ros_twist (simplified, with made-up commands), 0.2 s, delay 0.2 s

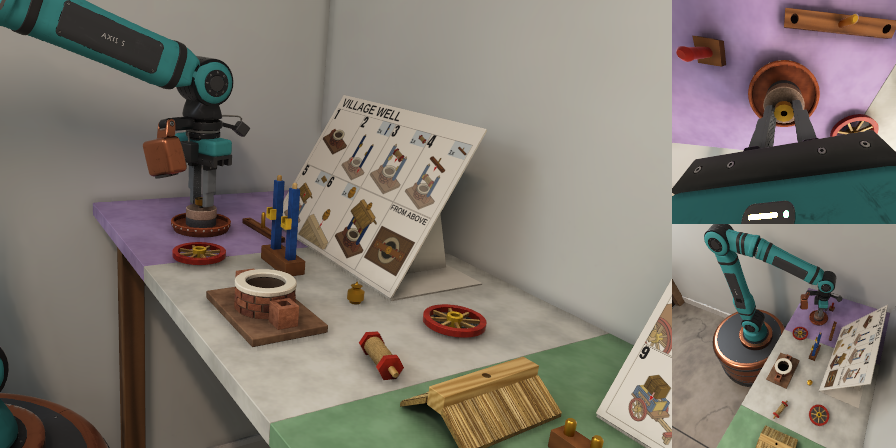R 505 15 62, 0 0 -100, 24 -97 0, 25. Camera -79 -1075 396, 62 73 -29, 77 -63 8

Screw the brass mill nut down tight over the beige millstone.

twist: {linear: {x: 0.005, y: 0.002, z: 0.000}, angular: {x: 0.00, y: 0.00, z: 0.00}}
gripper: {position: 0.040}
